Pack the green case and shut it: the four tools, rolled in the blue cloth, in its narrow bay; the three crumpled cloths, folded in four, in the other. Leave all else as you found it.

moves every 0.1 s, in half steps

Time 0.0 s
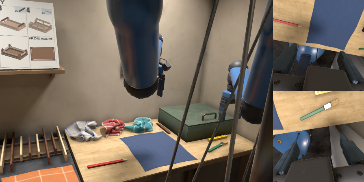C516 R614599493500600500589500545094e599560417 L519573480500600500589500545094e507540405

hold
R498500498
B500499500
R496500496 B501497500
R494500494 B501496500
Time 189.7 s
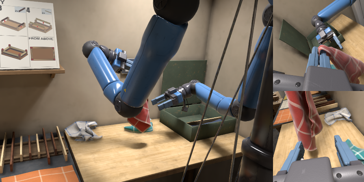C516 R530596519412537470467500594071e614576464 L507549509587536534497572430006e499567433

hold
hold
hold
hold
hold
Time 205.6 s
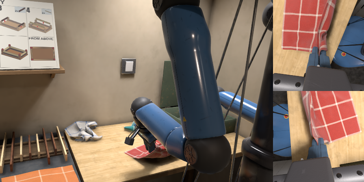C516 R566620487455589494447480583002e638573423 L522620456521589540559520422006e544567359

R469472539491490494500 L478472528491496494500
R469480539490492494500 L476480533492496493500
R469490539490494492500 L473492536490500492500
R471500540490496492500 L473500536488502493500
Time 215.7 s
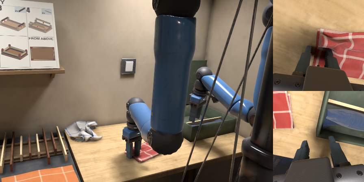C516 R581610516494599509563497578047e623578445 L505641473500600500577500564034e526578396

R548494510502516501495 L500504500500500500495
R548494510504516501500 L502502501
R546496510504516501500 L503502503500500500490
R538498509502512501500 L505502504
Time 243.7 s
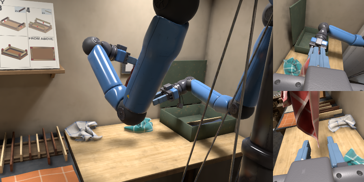C516 R522590516413534464462500593033e611575466 L506542505580531551553500415003e502570426

R476508490
R489504496
hold
R501500498
R501500498500500500474
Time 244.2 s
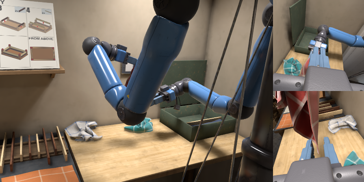C516 R519592514413534465462500593025e611575466 L506542505580531551553500415003e502570426

hold
hold
hold
hold
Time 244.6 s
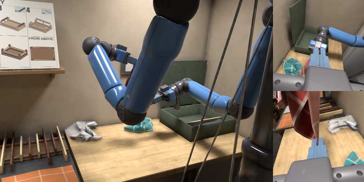C516 R519591514413534465462500593002e611575466 L506542505580531551553500415003e502570426

hold
hold
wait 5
R504496506506502496500 L496502500500498506500
R511494511512504492500 L490504498501498513500
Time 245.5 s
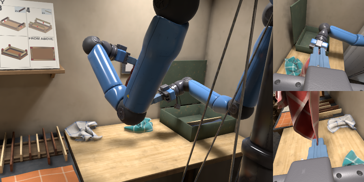C516 R520591515413537467463498593002e611575466 L505542505579534551554502416003e501570426

R516494513513504490500 L486506497502496516500
R516492513515504489500 L486508497500494517500
R518488514518504488500 L484510498499494519500
R520486514519506486500 L482512497501496520500
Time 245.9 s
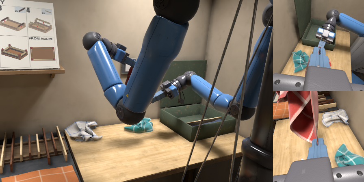C516 R524589518416549475466489593002e612576465 L502544504571544555556510418003e501570427

R521486517519506486500 L480516496502494522500
R521482517520506487500 L480518496502494522500
R521478517521508485500 L482522497502494522500
R521476517521508485500 L481524499501492524500
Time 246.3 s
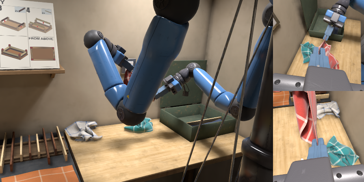C516 R529585522422561488469478593002e612576464 L497549504560554558558521421003e501570426

R521474517521506485500 L481524499500492526500
R519474516521506485500 L481526499501494524500
R517474517521508485500 L483526500501492524500
R516472515522508483500 L483526500501492524500
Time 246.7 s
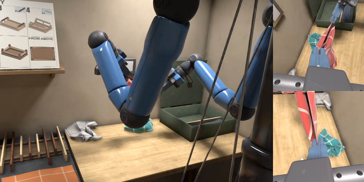C516 R532579526429570503471467590002e611576464 L494555504546564562557532424003e504572424

R516472515522506483500 L485526500501492524500
R514474512521506485500 L487526501501492524500
R513474512519508486500 L488524502501492524500
R511476511519506486500 L488522502499492523500
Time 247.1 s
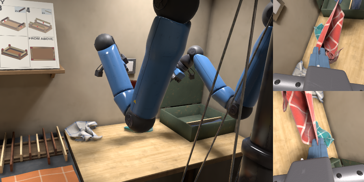C516 R535573528438576518471457585002e609575465 L492561505532570564554542427003e509574420

R509478510519506486500 L492520503500492522500
R507480509516506487500 L492518503501494520500
R507482509515506489500 L492516503500494517500
R508486507513504490500 L493512501500494515500
